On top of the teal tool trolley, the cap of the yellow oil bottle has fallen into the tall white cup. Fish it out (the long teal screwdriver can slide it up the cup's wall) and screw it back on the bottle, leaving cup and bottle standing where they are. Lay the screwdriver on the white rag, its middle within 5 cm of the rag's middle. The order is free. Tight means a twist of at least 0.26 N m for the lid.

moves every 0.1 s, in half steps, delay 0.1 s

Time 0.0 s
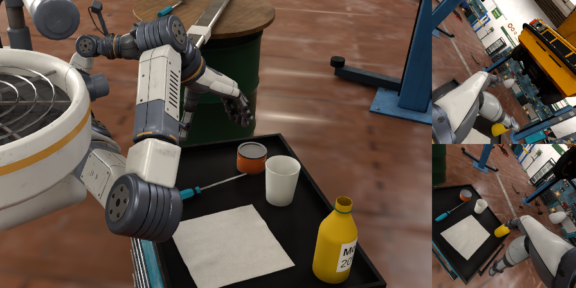C533 R500619460500600501580499560096t515488623i521606624m504606625r487607622l472604602e479610389 L477623557570492429429499430096t515512623i521394624m504394625r487393622l472396602e393684550

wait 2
R500500506503500503500
R502500516510502507500
R505498524517504511500
R505498532523506514500e509510503
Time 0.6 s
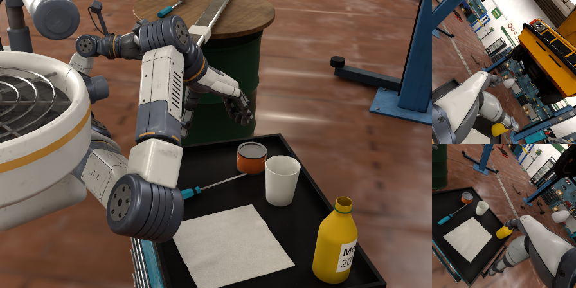C533 R500619462497600506581499559096t515488623i521606624m504606625r487607622l472604602e480611389 L477623557570492429429499430096t515512623i521394624m504394625r487393622l472396602e393684550

R507496542529508519500e507508501
R508492549533510526500e514508508
R510490556540512533500e519516509
R514486563546516538500e519520509
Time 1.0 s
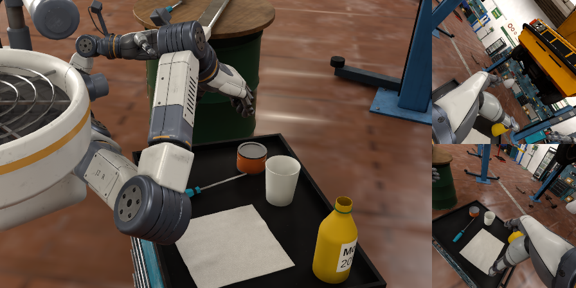C533 R501618472481594528584501554096t515488623i521606624m504606625r487607622l472604602e482612391 L477623557570492429429499430096t515512623i521394624m504394625r487393622l472396602e393684550

R517478569551520545500e522520512
R523474569552522552500e523522514
R531472569554524557500e522524515
R540468565555526564500e522526515
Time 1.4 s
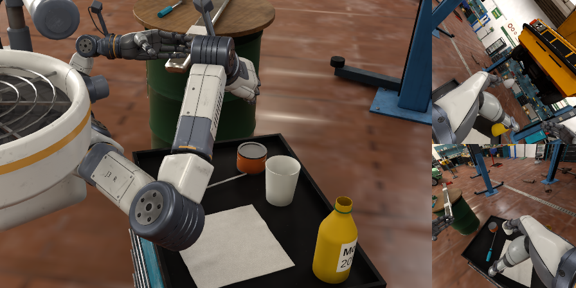C533 R505611488458565564589514543096t515488623i521606624m504606625r487607622l472604602e487617393 L477623557570492429429499430096t515512623i521394624m504394625r487393622l472396602e393684550

R544464564559524575500e522528518
R536454564563518590500e526534519
R523442560566508610500e528536526
R520432552567500627500e529540533
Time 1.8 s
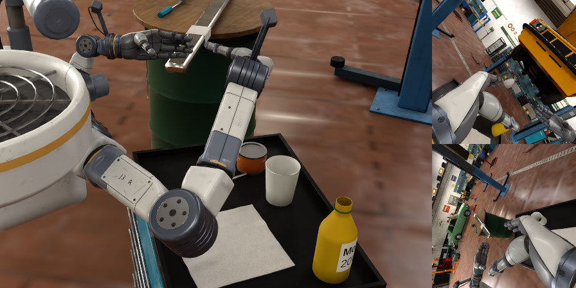C533 R513600503449499586575549545096t515488623i521606624m504606625r487607622l472604602e492624398 L477623557570492429429499430096t515512623i521394624m504394625r487393622l472396602e393683550

R535436542564496636500e528542537
R559452537559492644500e526544539
R569478535552486646500e525542543
R558494541545478645500
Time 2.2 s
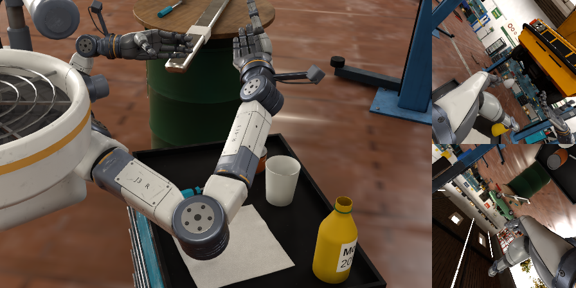C533 R524585511490424565505565576096t515488623i521606624m504606625r487607622l472604602e498633406 L477623557570492429429499430096t515512623i521394624m504394625r487393622l472396602e393684550

R532506550539468639500
R516514556536464636500
R534526551530470636500
R574532535526486632500
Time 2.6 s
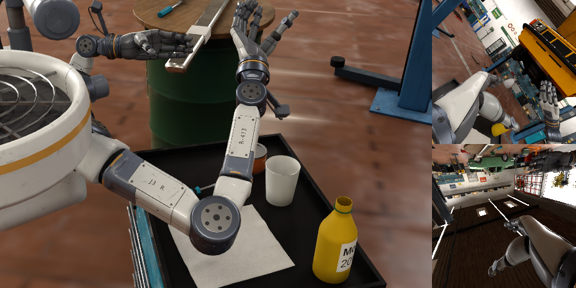C533 R535588521558435549441508581096t515488623i521606624m504606625r487607622l472604602e503643418 L477623557570492429429499430096t515512623i521394624m504394625r487393622l472396602e393684550

R605538511524502622500
R606546499523512613500e512500536
R590552495525514607500e512494534
R573558495528516604500e511494532
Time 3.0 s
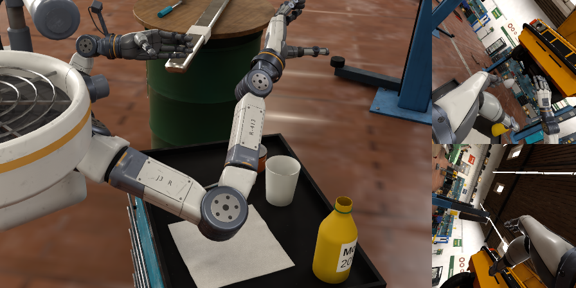C533 R557600524591500541465445576096t515488623i521606624m504606625r487607622l472604602e507645428 L477623557570492429429499430096t515512623i521394624m504394625r487393622l472396602e393684550

R556562496528518598500e511494532
R541564498526520594500e511490532
R525562499525520587500e508494532
R514558500525522581500e506494531
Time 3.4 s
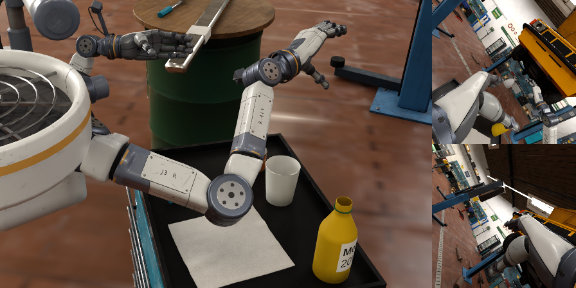C533 R567616524575556537525426562096t515488623i521606624m504606625r487607622l472604602e509644435 L477623557570492429429499430096t515512623i521394624m504394625r487393622l472396602e393684550

R503552500522522576500e506490525
R494548500519522567500e506488525
R489542500514524560500e505490524
R486536500511522555500e505490524
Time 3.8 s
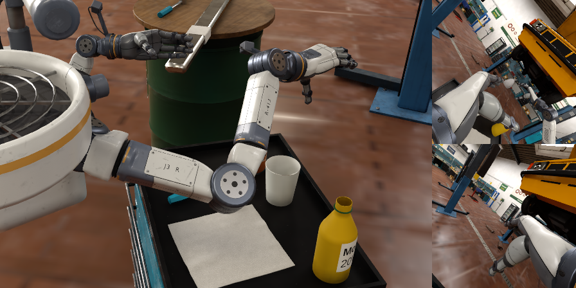C533 R566629524541583538571445543096t515488623i521606624m504606625r487607622l472604602e510642441 L477623557570492429429499430096t515512623i521394624m504394625r487393622l472396602e393684550

R483530500510520548500e503490520
R483526500507518539500e502494518
R484520499505516532500e502494516
R486516498504514528500e503490511
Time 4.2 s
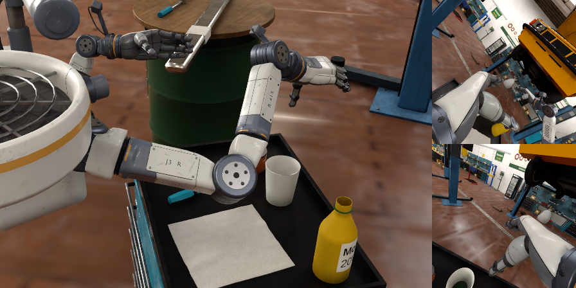C533 R561636524517590540591470529096t515488623i521606624m504606625r487607622l472604602e511640446 L477623557570492429429499430096t515512623i521394624m504394625r487393622l472396602e393684550

R489510500502510521500
R492508500500506514500
R496504499500504508500
R499502499
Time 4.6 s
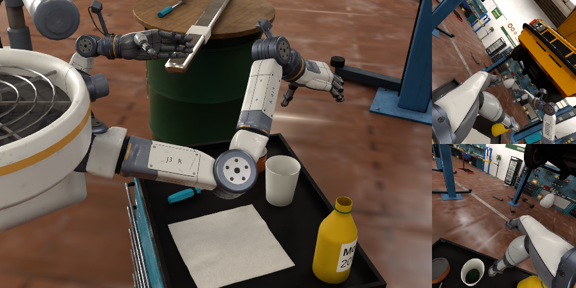C533 R558638524506591540596484522096t515488623i521606624m504606625r487607622l472604602e511639448 L477623557570492429429499430096t515512623i521394624m504394625r487393622l472396602e393684550

hold
hold
R500504500 L500504500
R500516500e500516500 L500516500e500516500
R500532500e500532500 L500532500e501534501
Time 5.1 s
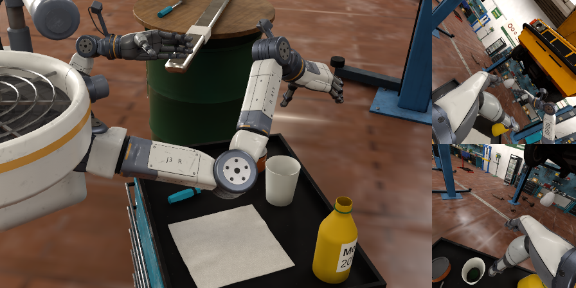C533 R558638524506591540596484522096t515488623i521606624m504606625r487607622l472604602e511639448 L477624557570492429429500430096t515512623i521394624m504394625r487393622l472396602e393684550

R500546500e500544500 L500546500e499544499
R500552500e498548496 L500552500e496546493
R500548500e500546497 L500548500e497544494
R500542500e500542500 L500542500e500542500
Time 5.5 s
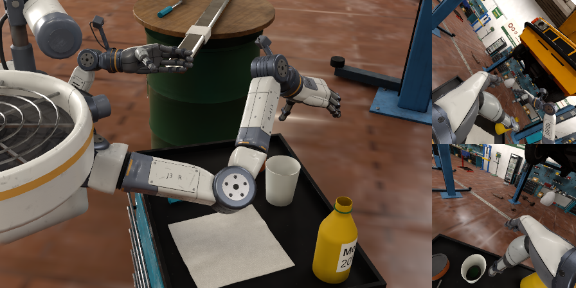C533 R558649524506591540596484522096t515488623i521606624m504606625r487607622l472604602e511648448 L477635557570492429429499430096t515512623i521394624m504394625r487393622l472396602e392692549

R501538501e500540500 L500540500e501540501
R500540500e500540500 L500540500e500540503
R500528500e500534503 L500528500e506536508
R500514500e502520504 L500514500e507520510
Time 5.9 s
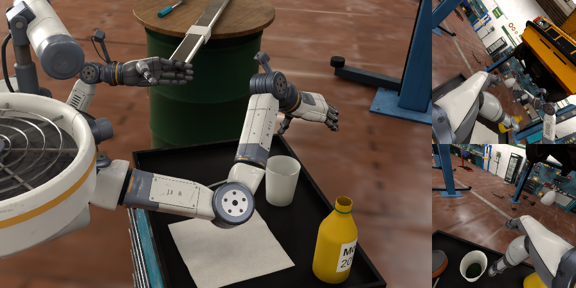C533 R558658524506591540596484522096t515488623i521606624m504606625r487607622l472604602e511657448 L477643557570492429429499430096t515512623i521394624m504394625r487393622l472396602e392702549

hold
hold
hold
hold
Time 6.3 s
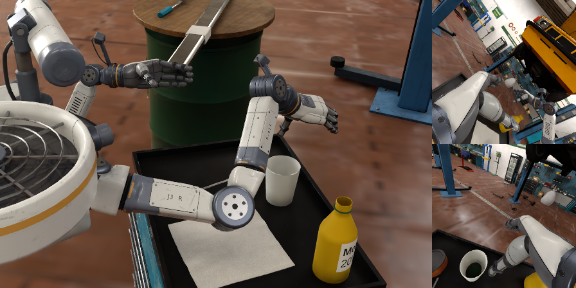C533 R558658524506591540596484522096t515488623i521606624m504606625r487607622l472604602e511659448 L477644557570492429429499430096t515512623i521394624m504394625r487393622l472396602e393704550

R508510500 L500500500503502500500t500496501i500504501m500505500r500505500l500503502
R517520500 L501500499507504498500t500489501i500512501m500512500r500512500l500509505
R531540502 L503502497514508497500t500489501i500514501m500512500r500512500
R545554504 L503502494521514495500t500488500i500511500m500512500r500512500l501509504
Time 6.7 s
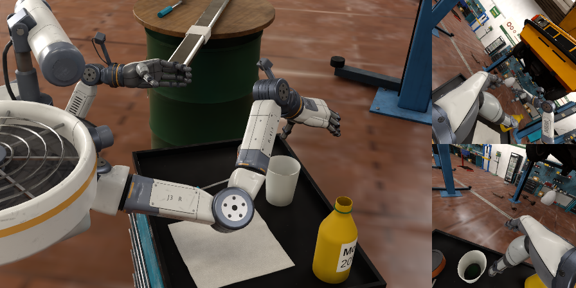C533 R561661524506591541596484522096t515488623i521606624m504606625r487607622l472604602e511660448 L477644556568494427427503431086t515504624i521404626m504402625r488402622l472402606e393704551

R550560506499500499500 L504502493527518495500t500488500i500511500m500512500r500512500l501510503
R545556504 L504502493531518494500t500488500i500511500m500512500r500512500l500510502
R534542502 L503502491531518494500t500497500i500501500m500503500r500505500l500506501
R524528501501500499500 L503500491531520494500t500489500i500504500m500502500r500505500l500505500
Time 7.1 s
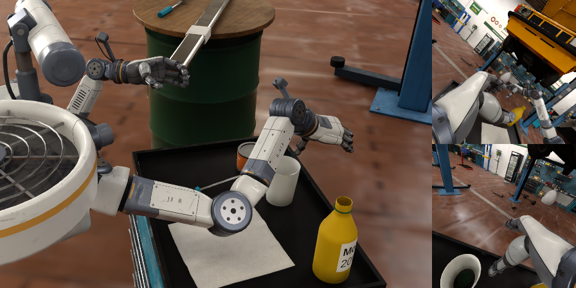C533 R570673525506592540596484522096t515488623i521606624m504606625r487607622l472604602e510663449 L477645555559507419420519443058t515490624i521418626m504417625r488417622l472414609e394701555

R510514501 L504502490532520495500t500497500i500504500m500505500r500504500l500504500
L505502491532518495500t500497500m500505500r500504500l500504500
L504500490531518494500t500497500m500501500
L504500490531520494500t501481497i500509499m500503499
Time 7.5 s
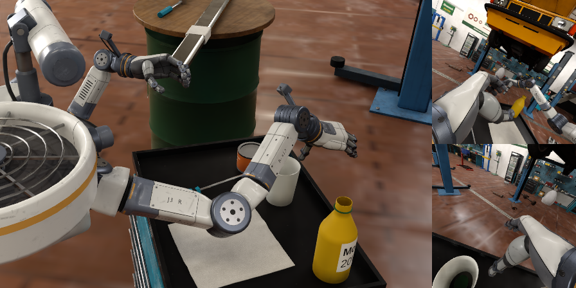C533 R572676526506591540596484522096t515488623i521606624m504606625r487607622l472604602e510664450 L478646553547525416414534462050t515486625i521421626m504421625r488421622l472419609e397697561

L504502490531520494500t500500499i500501500m500501500
L504502490531520494500t500505500
L504502490532518495500
L504502490532518495500
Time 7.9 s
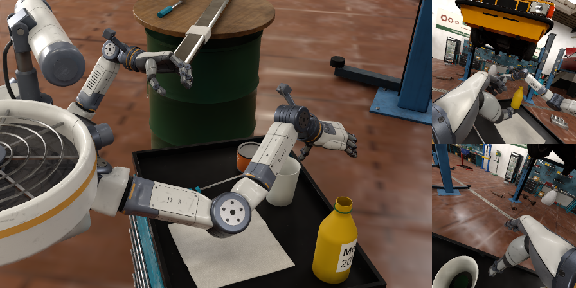C533 R572676526507591540596484522096t515488623i521606624m504606625r487607622l472604602e510664450 L478647550536543417412544485045t515482624i521423626m504422625r488421622l472420609e402692567

L505506489531520494500
L504512487531520494500
L504520487531520494500
L503526489531518494500
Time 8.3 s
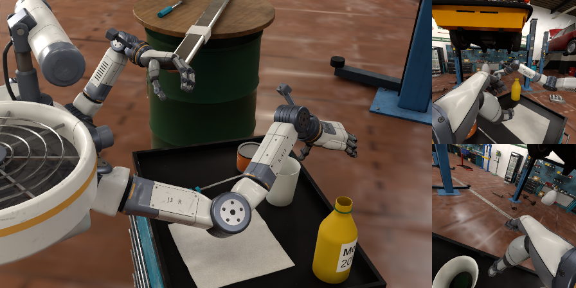C533 R572676526507591540596484522096t515488623i521606624m504606625r487607622l472604602e510664450 L479650548526561425413549509047t515484624i521422626m504422625r488421622l472420609e407686571

L504532487531518494500
L504536487531518494500
L504536487532520495500
L504536487532520495500
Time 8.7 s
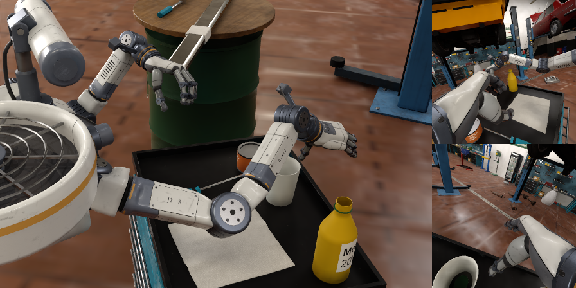C533 R572676526507591540596484522096t515488623i521606624m504606625r487607622l472604602e510664450 L479657546520576438418548533047t515484624i521422626m504422625r488421622l472420609e409684572

L502538486531520494500
L502536486531518494500
L502536486531518494500
L502538486531520494500
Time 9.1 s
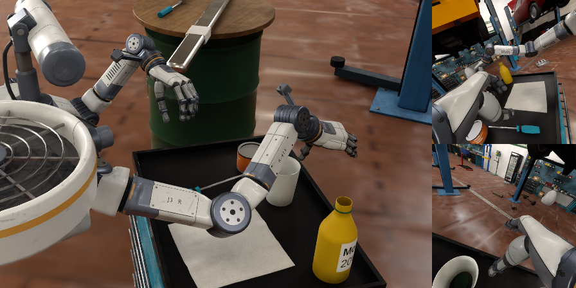C533 R572676526507591540596484522096t515488623i521606624m504606625r487607622l472604602e510664450 L480666544515588456427540555047t515484624i521422626m504422625r488421622l472420609e411682572

L502538486531520494500
L502536486531518494500
L502538486531518494500
L501542484531518494500
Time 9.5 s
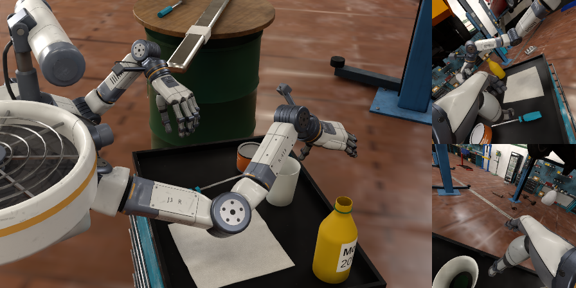C533 R572676526507591540596484522096t515488623i521606624m504606625r487607622l472604602e510664450 L480675541514596476438528573047t515484624i521422626m504422625r488421622l472420609e413682572

L501548484527516495500
L502560486521512495500e493522485
L504574487511508497500
L504588487507504498500
